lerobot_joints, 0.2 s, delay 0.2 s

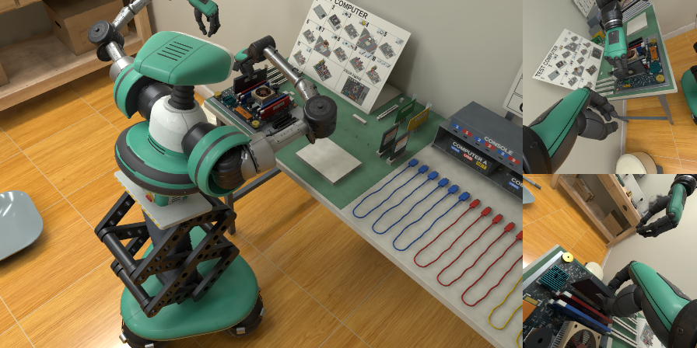R joints 116 17 -84 100 94 -55 -8, 465 156 938, 21 7 -98, 1 100 7, 9, tips 13 34 124, 16 58 125, 5 59 125, -10 43 56, -22 42 51. L joints -18 94 63 99 124 -90 -40, 454 368 1020, 0 1 -100, -49 87 1, 6, tips 15 -37 125, 23 -57 126, 6 -57 125, -10 -40 66, -21 -39 60. Torso joints 126. Base. Camera -412 -952 1964, 43 51 -74, 76 -65 -1
{"right_j1.pos": 116.2, "right_j2.pos": 17.4, "right_j3.pos": -84.1, "right_j4.pos": 99.8, "right_j5.pos": 94.0, "right_j6.pos": -55.0, "right_j7.pos": -8.0, "right_grip.pos": 10, "right_thumb_x.pos": 12.7, "right_thumb_y.pos": 34.4, "right_thumb_z.pos": 123.7, "right_index_x.pos": 16.3, "right_index_y.pos": 58.4, "right_index_z.pos": 125.2, "right_middle_x.pos": 5.3, "right_middle_y.pos": 58.8, "right_middle_z.pos": 124.9, "right_ring_x.pos": -10.3, "right_ring_y.pos": 43.0, "right_ring_z.pos": 56.0, "right_little_x.pos": -21.9, "right_little_y.pos": 41.7, "right_little_z.pos": 50.6, "left_j1.pos": -18.1, "left_j2.pos": 94.5, "left_j3.pos": 63.3, "left_j4.pos": 99.1, "left_j5.pos": 124.2, "left_j6.pos": -90.0, "left_j7.pos": -39.6, "left_grip.pos": 6, "left_thumb_x.pos": 15.1, "left_thumb_y.pos": -36.6, "left_thumb_z.pos": 124.8, "left_index_x.pos": 23.4, "left_index_y.pos": -57.1, "left_index_z.pos": 125.6, "left_middle_x.pos": 6.4, "left_middle_y.pos": -57.1, "left_middle_z.pos": 125.2, "left_ring_x.pos": -10.0, "left_ring_y.pos": -39.8, "left_ring_z.pos": 66.0, "left_little_x.pos": -21.1, "left_little_y.pos": -38.7, "left_little_z.pos": 59.7, "t1.pos": 126.4, "forward.pos": 0.0, "left.pos": 0.0, "turn_left.pos": 0.0}

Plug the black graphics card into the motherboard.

{"right_j1.pos": 115.4, "right_j2.pos": 17.6, "right_j3.pos": -85.0, "right_j4.pos": 100.4, "right_j5.pos": 92.9, "right_j6.pos": -54.4, "right_j7.pos": -7.6, "right_grip.pos": 0, "right_thumb_x.pos": 20.2, "right_thumb_y.pos": 71.0, "right_thumb_z.pos": 105.3, "right_index_x.pos": 19.0, "right_index_y.pos": 35.5, "right_index_z.pos": 115.4, "right_middle_x.pos": 5.0, "right_middle_y.pos": 41.1, "right_middle_z.pos": 115.5, "right_ring_x.pos": -10.6, "right_ring_y.pos": 42.5, "right_ring_z.pos": 55.6, "right_little_x.pos": -21.5, "right_little_y.pos": 41.7, "right_little_z.pos": 50.6, "left_j1.pos": -18.1, "left_j2.pos": 94.7, "left_j3.pos": 63.2, "left_j4.pos": 98.8, "left_j5.pos": 124.3, "left_j6.pos": -89.9, "left_j7.pos": -39.7, "left_grip.pos": 6, "left_thumb_x.pos": 15.2, "left_thumb_y.pos": -36.5, "left_thumb_z.pos": 124.8, "left_index_x.pos": 23.4, "left_index_y.pos": -57.1, "left_index_z.pos": 125.7, "left_middle_x.pos": 6.4, "left_middle_y.pos": -57.7, "left_middle_z.pos": 125.9, "left_ring_x.pos": -10.0, "left_ring_y.pos": -39.7, "left_ring_z.pos": 65.7, "left_little_x.pos": -20.9, "left_little_y.pos": -38.7, "left_little_z.pos": 59.8, "t1.pos": 125.7, "forward.pos": 0.1, "left.pos": 0.0, "turn_left.pos": 0.0}
